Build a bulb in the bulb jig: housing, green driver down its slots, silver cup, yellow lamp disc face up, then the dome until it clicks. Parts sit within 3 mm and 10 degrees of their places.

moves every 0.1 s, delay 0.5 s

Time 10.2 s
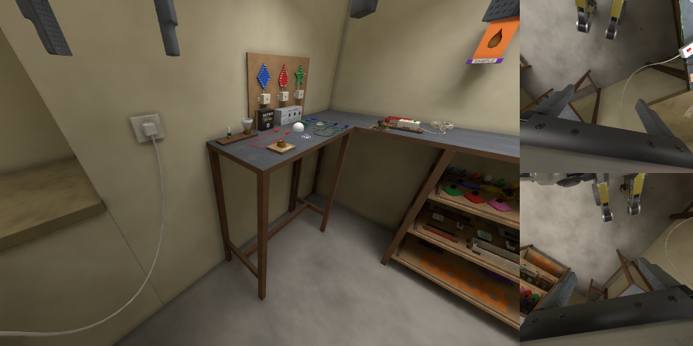C530 R537487295500600500400500492110e585466254 L462492310500600500400500492110e429465252 E495530

hold
B500500498
B501500491
B503500482
B505500473
B507500465
R501500500 L501500500 B508500458
B508499450
B509499443
L501500500 B511499437
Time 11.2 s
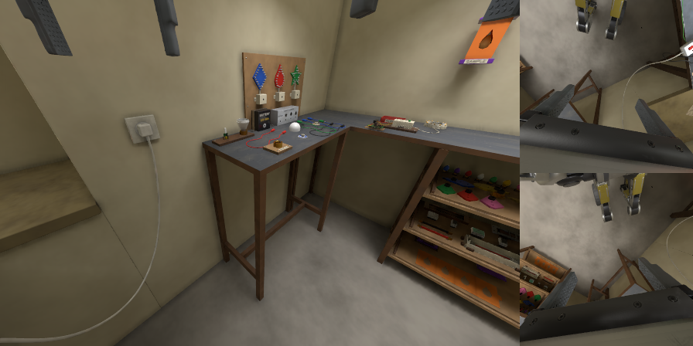C530 R537487295500600500400500492110e585466254 L462492310500600500400500492110e429465252 E495530

R500500500 B512500432
B513500427
B513499424
B514499421
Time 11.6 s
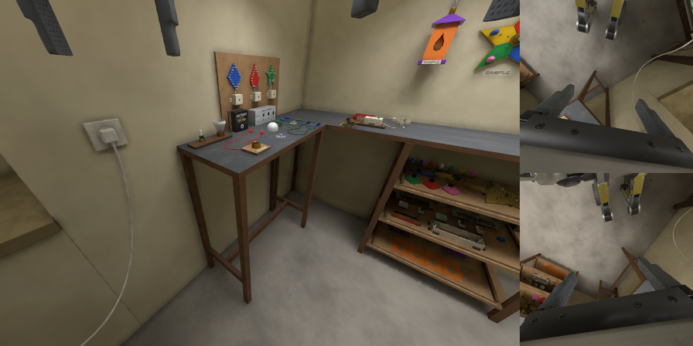C530 R537487295500600500400500492110e586466253 L462492310500600500400500492110e430465254 E495530

B514499419
B514499419
B514499419
B514499420
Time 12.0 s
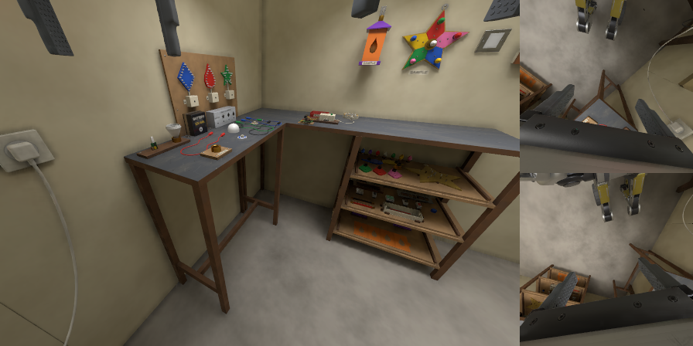C530 R537487295500600500400500492110e585466254 L462492310500600500400500492110e429465252 E495530

B513499422
B512499426
B512499430
B512499435
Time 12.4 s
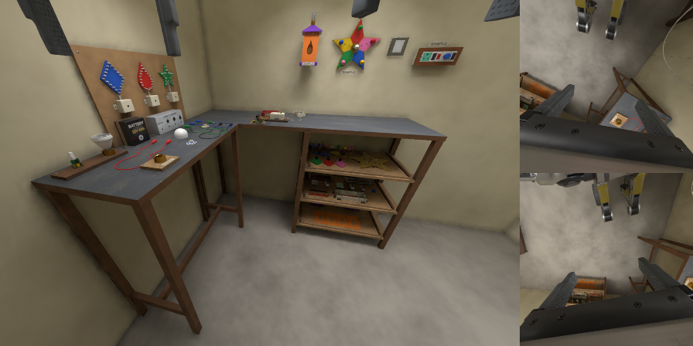C530 R537487295500600500400500492110e586466252 L462492310500600500400500492110e430465255 E495530

B511499440
B509499447
B507500454
B506500461
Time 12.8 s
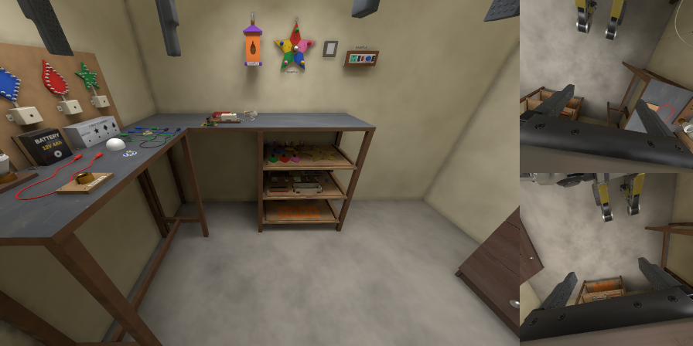C530 R537487295500600500400500492110e586466252 L462492310500600500400500492110e430465255 E495530

R499500500 L499500500 B505500469
B504500478
B503500487
R499500500 L499500499 B503500495
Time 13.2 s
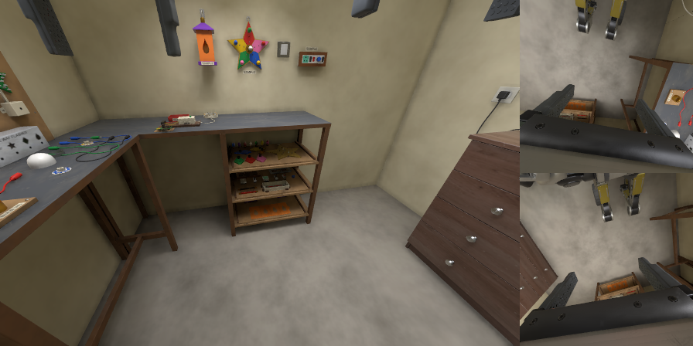C530 R537487295500600500400500492110e585466253 L462492310500600500400500492110e429465253 E495530

B510500500
B524500501
B539500500
B550500499
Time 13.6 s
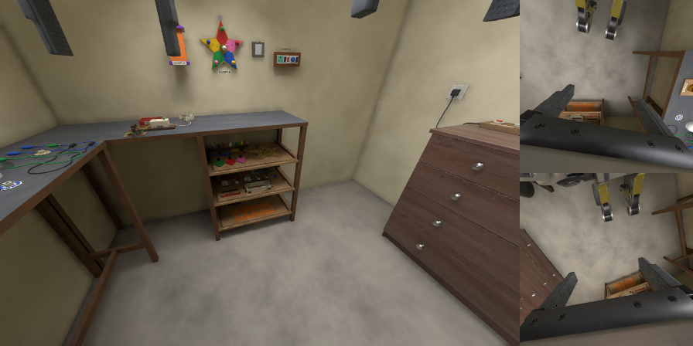C530 R537487295500600500400500492110e585466254 L462492310500600500400500492110e429465252 E495530

B555500499
L500500501 B553500500
B546500500
B534500500
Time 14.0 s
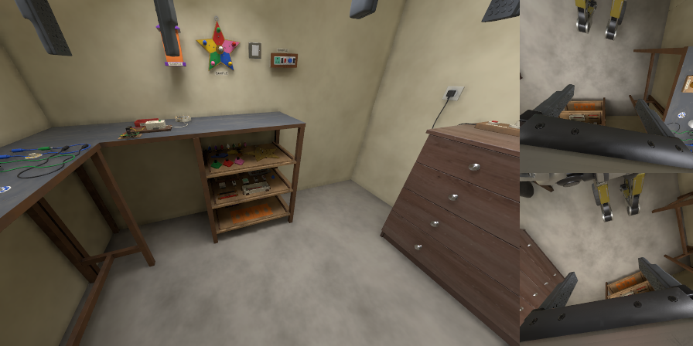C530 R537487295500600500400500492110e585466257 L462492310500600500400500492110e428465255 E495530

B518500500
B505500501
B501500507
B503500515
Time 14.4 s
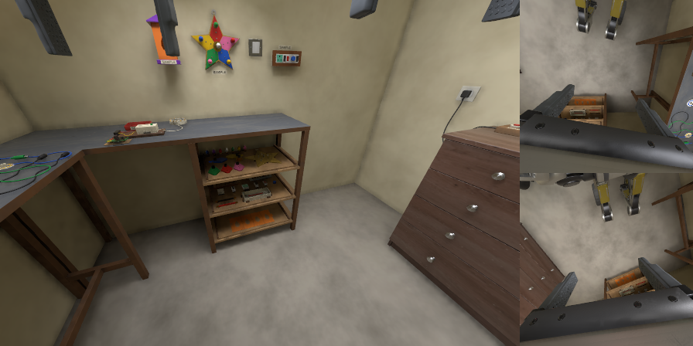C530 R537487295500600500400500492110e585466256 L462492310500600500400500492110e429465254 E495530

B506500523
L499500500 B509500530
B512500537
R499500501 B514501544
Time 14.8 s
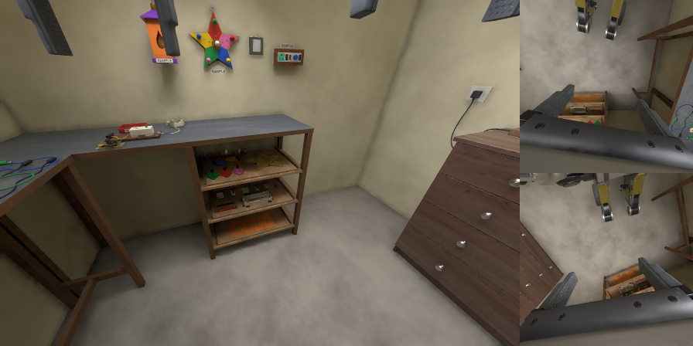C530 R537487295500600500400500492110e584466255 L462492310500600500400500492110e429465252 E495530

L499501501 B516501551
B517501557
B519501562
B520501567
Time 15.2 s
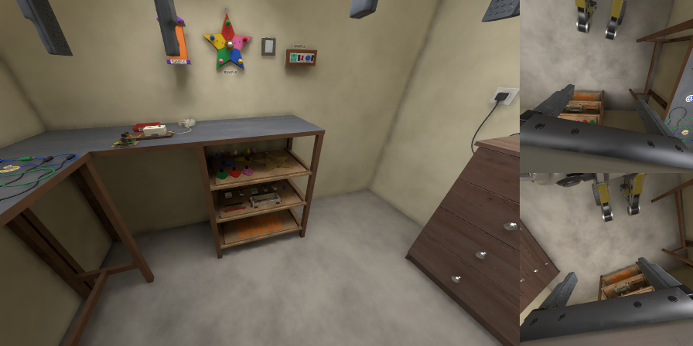C530 R537487295500600500400500492110e584466256 L462492310500600500400500492110e428465252 E495530

B521501571
B522502575
B524502578
R499500500 L499500500 B524502581
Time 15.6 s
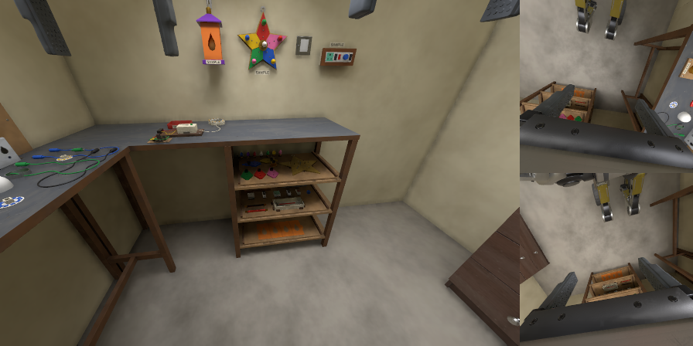C530 R536487295500600500400500492110e583466257 L461492310500600500400500492110e427465251 E495530

B524502582
B525502582
B525501582
B524501582
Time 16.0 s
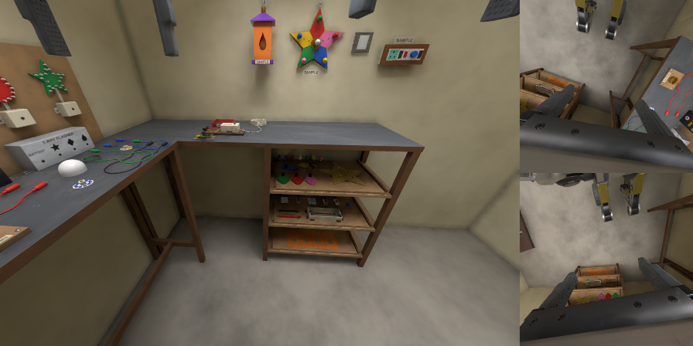C530 R536487295500600500400500492110e583466258 L461492310500600500400500492110e427465251 E495530

B524502581
B524502579
B523502576
B521502572
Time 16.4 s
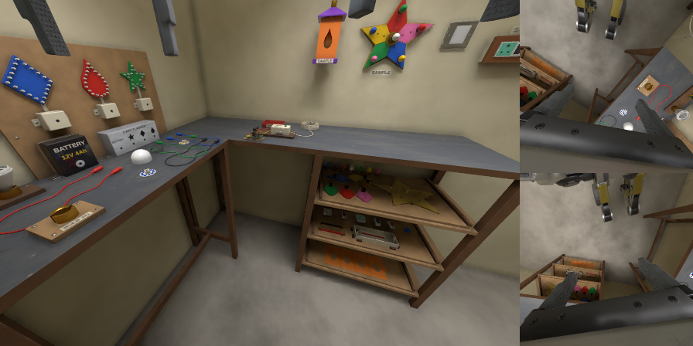C530 R536487295500600500400500492110e583466258 L461492310500600500400500492110e427465251 E495530

B520501568
B519501563
L501500500 B517501557
B515501551
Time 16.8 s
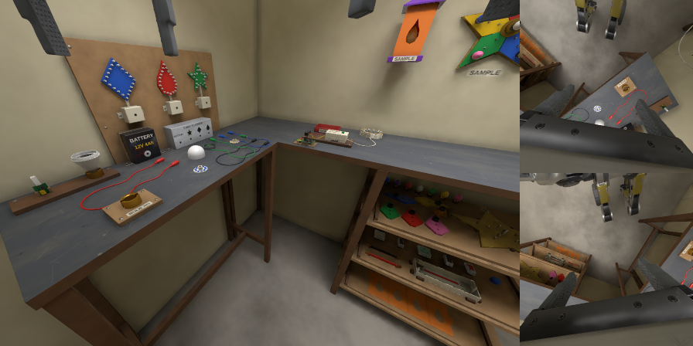C530 R536487295500600500400500492110e583466258 L461492310500600500400500492110e427465251 E495530

B513500546
B512500539
R501500500 B510500531
B507500524
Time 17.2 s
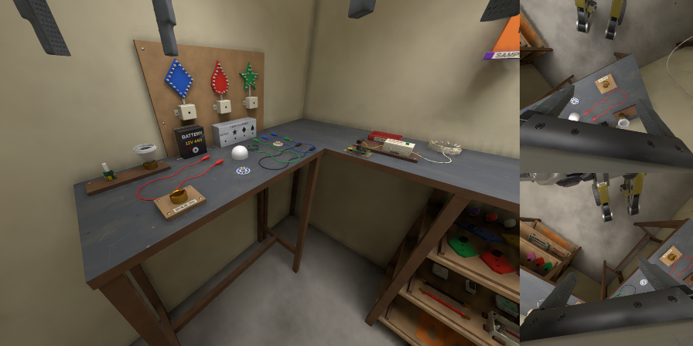C530 R536487295500600500400500492110e584466254 L461492310500600500400500492110e428465252 E495530

L501500500 B505500517
R501500499 B503500509
hold
B500500501
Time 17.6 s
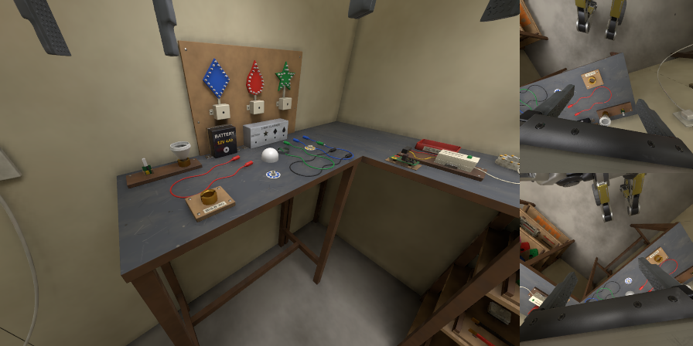C530 R536487295500600500400500492110e584466254 L461492310500600500400500492110e428465252 E495530

B500500502
B501500504
B502500506
B503500508
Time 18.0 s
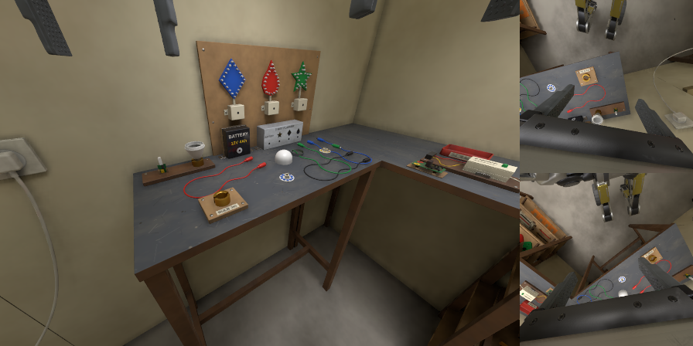C530 R537487295500600500400500492110e585466254 L462492310500600500400500492110e429465252 E495530

B503500509
B503500510
B503500511
B504500513
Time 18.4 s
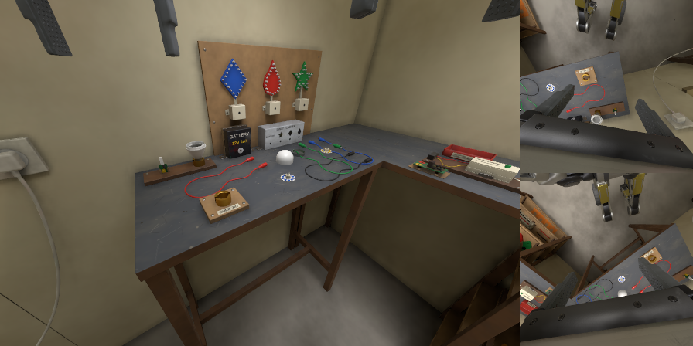C530 R537487295500600500400500492110e585466255 L462492310500600500400500492110e428465252 E495530

B504500514
B504500514
B504501515
B505501516
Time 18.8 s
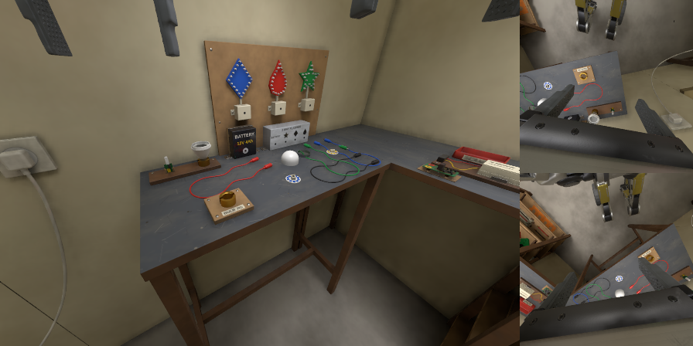C530 R537487295500600500400500492110e585466254 L462492310500600500400500492110e429465252 E495530

L500500500 B505500517
B505500517
B505500517
B506500517
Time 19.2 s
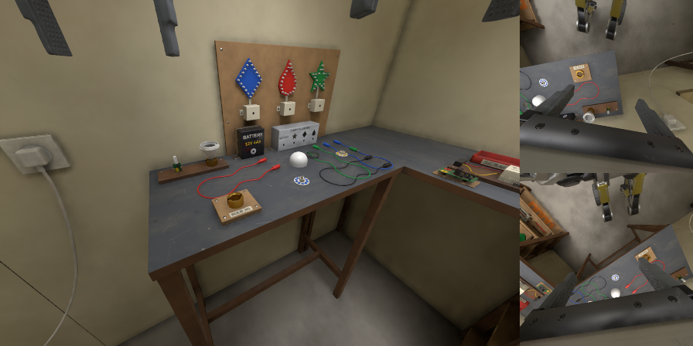C530 R537487295500600500400500492110e584466255 L462492310500600500400500492110e428465252 E495530

B506500518
B505500518
B505500517
B505500516
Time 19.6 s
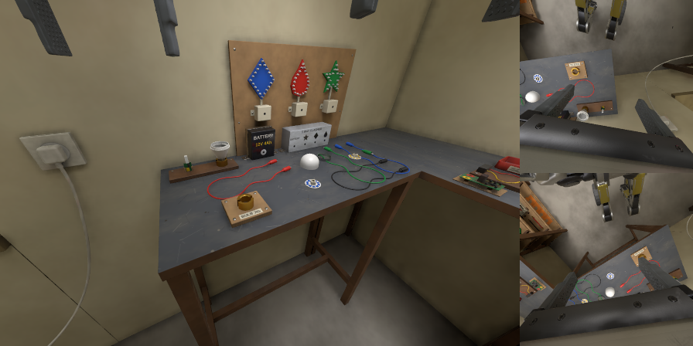C530 R537487295500600500400500492110e584466255 L462492310500600500400500492110e428465252 E495530

B505500516
B505500516
B504500515
B504500514
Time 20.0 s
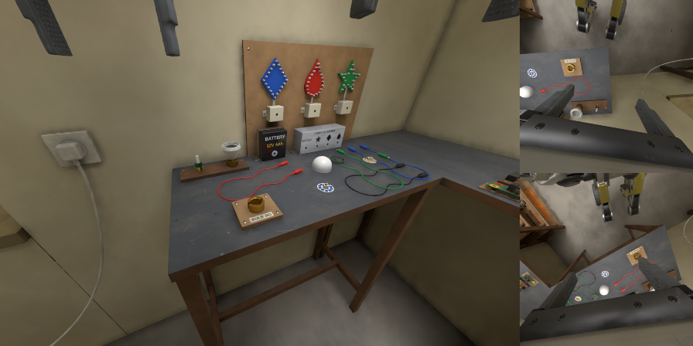C530 R537487295500600500400500492110e585466254 L462492310500600500400500492110e429465252 E495530

B504500514
B504500513
B503500511
B503500509
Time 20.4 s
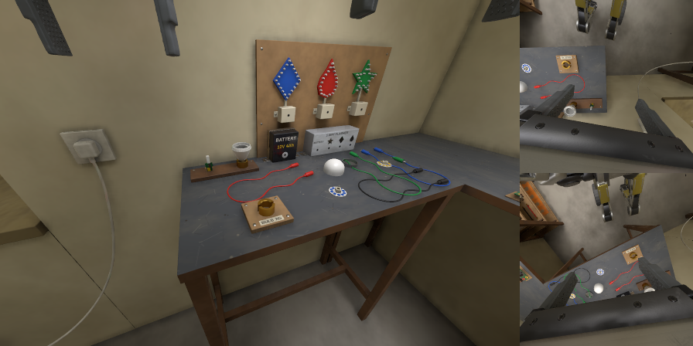C530 R537487295500600500400500492110e585466254 L462492310500600500400500492110e429465252 E495530

B503500508
B502500507
B501500506
B501500504
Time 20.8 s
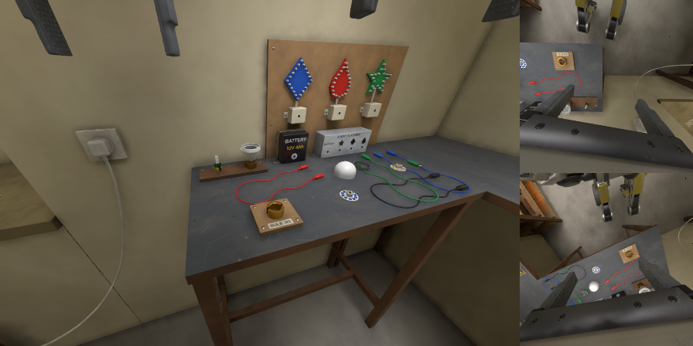C530 R537487295500600500400500492110e585466254 L462492310500600500400500492110e429465252 E495530

B501500503
hold
hold
hold
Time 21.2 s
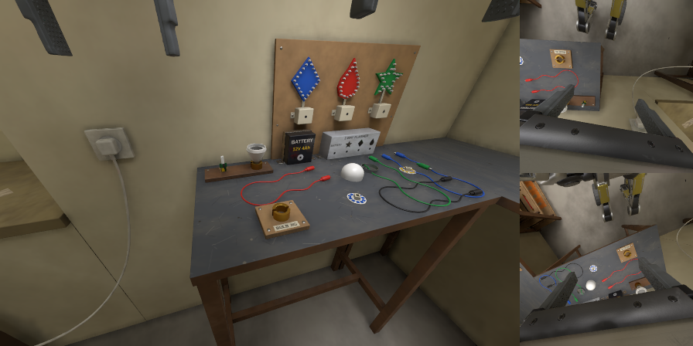C530 R537487295500600500400500492110e585466254 L462492310500600500400500492110e429465252 E495530

hold
hold
hold
hold
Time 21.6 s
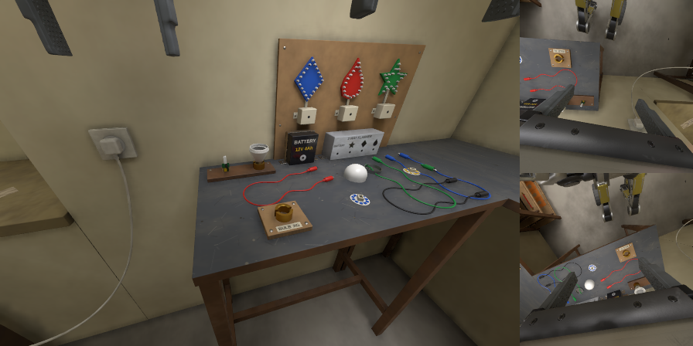C530 R537487295500600500400500492110e585466254 L462492310500600500400500492110e429465252 E495530

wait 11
E493504
E474517
E451532
E440540
E451532
hold
hold
hold
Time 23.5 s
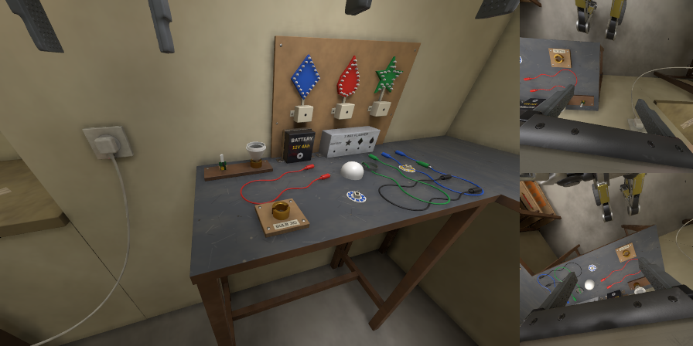C531 R534486297500600500401500489110e584466257 L459492309500600500401500489110e428464250 E493531

hold
hold
hold
hold
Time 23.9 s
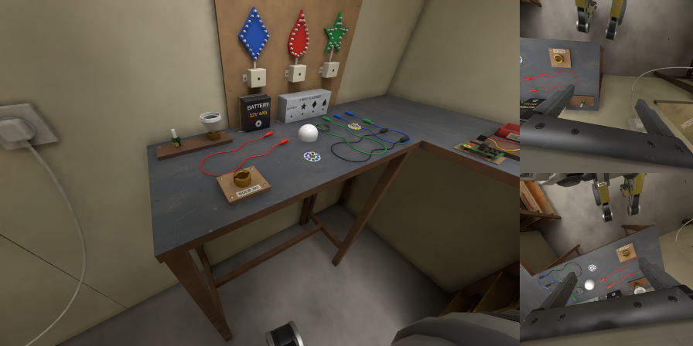C539 R519483304500600500405500468110e576463276 L443489300500600500405500468110e425461235 E481539

B500500506
B500500519
B500500535
R499500500 L499500499 B500500550
R499500500 B500500560
B500500566
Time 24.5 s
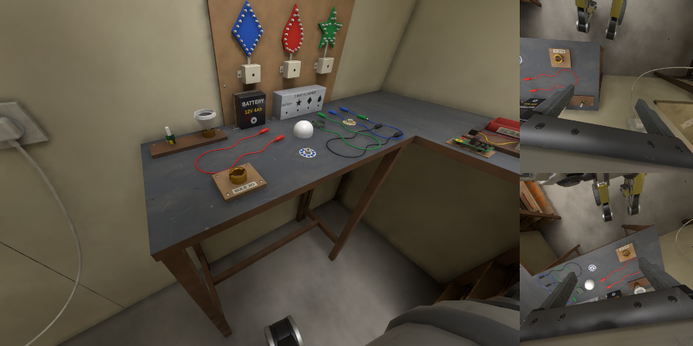C540 R518483304500600500406500467110e575463277 L442489299500600500406500467110e425461234 E480540

L499500500 B500500567
B500500563
L500500500 B500500554
B500500541
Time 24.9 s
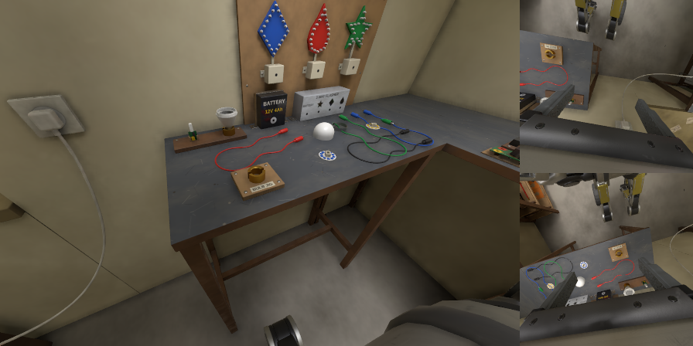C540 R518483304500600500406500467110e576463275 L442489299500600500406500467110e425461236 E480540

B500500526
L501500501
R501500500
hold
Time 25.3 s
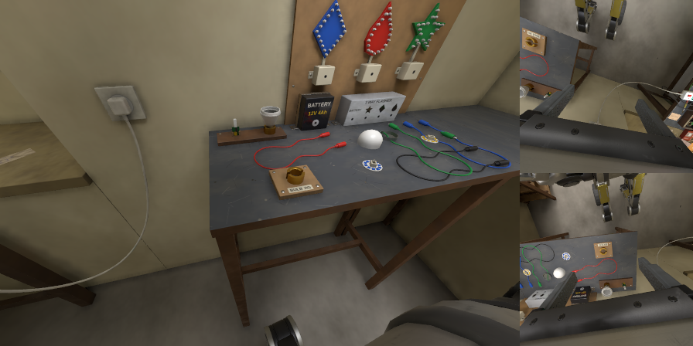C540 R518483304500600500406500467110e575463277 L442489299500600500406500467110e424461234 E480540

L501500500
hold
L500500500
hold
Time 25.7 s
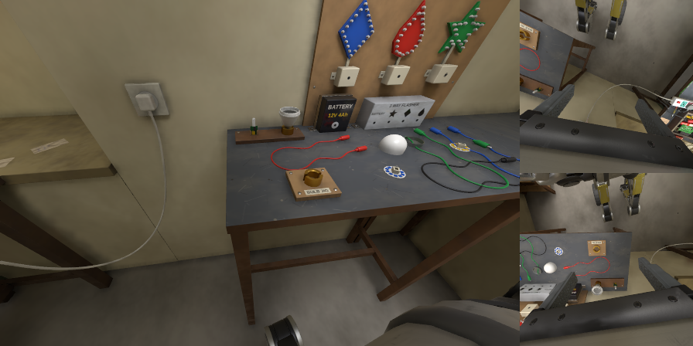C540 R518483304500600500406500467110e575463277 L442489299500600500406500467110e425461234 E480540

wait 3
R500496500e500496500 L500496500e500496500
R500489500e500489500 L500489500e500489500
R500483500e500483500 L500483500e500482500
R500478500e499479500 L500478500e501480501
R500474500e497478499 L500474500e502479502
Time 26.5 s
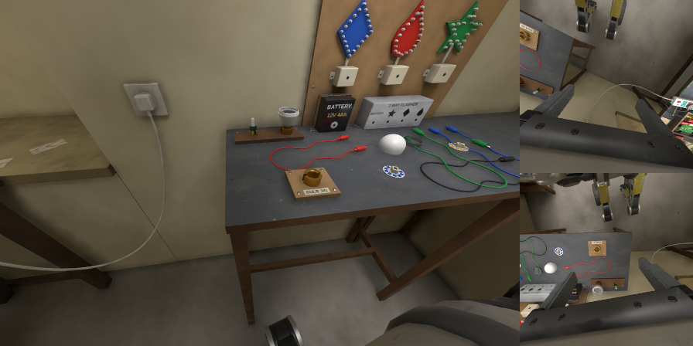C540 R518483304500600500406500467110e575463277 L442489299500600500406500467110e425461235 E480540

R500476500e498479499 L500476500e501479501
R500479500e500480500 L500479500e500480500
R500481500e501480501 L500481500e499480500
R500480500e501480501 L500480500e499480500
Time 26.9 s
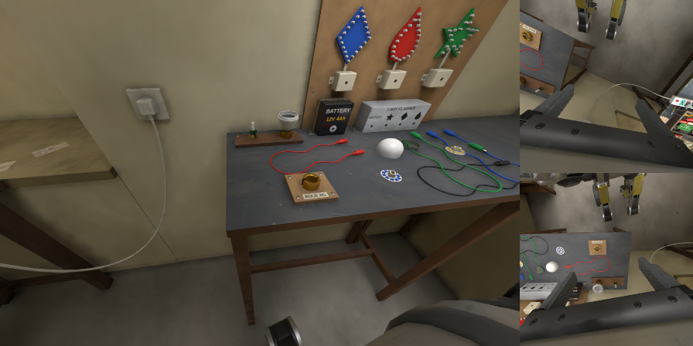C540 R518483304500600500406500467110e575463277 L442488299500600500406500467110e425461235 E480540

R500479500e500479499 L500479500e500479500
R500479500e500479499 L500479500e500479500
R500480500e500479500 L500480500e500479500
R500480500e500479500 L500480500e500479500
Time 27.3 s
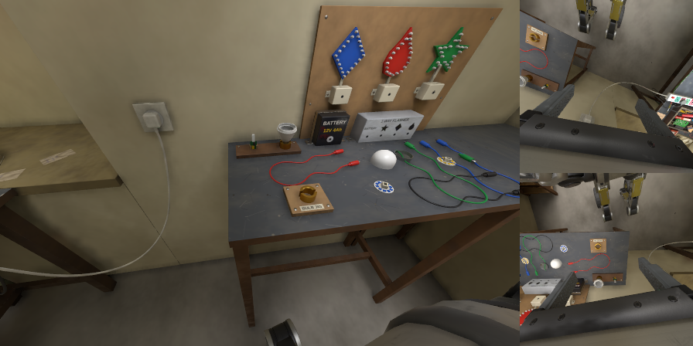C540 R518481304500600500406500467110e574461276 L442487299500600500406500467110e425460235 E480540

R500479500e500479500 L500479500e500479500
R500481500e501480501 L500480500e500479499
R500486500e503481501 L500485500e498479498
R500492500e503488501 L500493500e498486498
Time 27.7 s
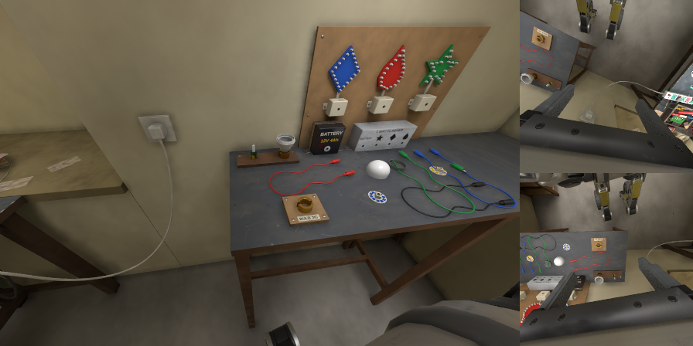C540 R518481304500600500406500467110e574461276 L442487299500600500406500467110e425460235 E480540

L500498500
hold
hold
hold
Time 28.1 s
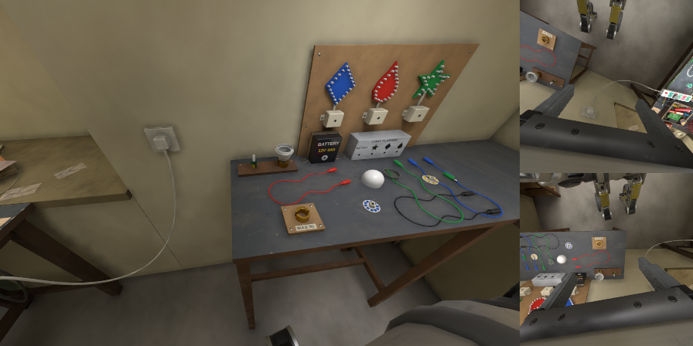C540 R518482304500600500406500467110e575462277 L442487299500600500406500467110e425460235 E480540

R500505505500500500464e502504507
R501512511500501500500e505508514
R501522519500502500500
R502530526500502500500
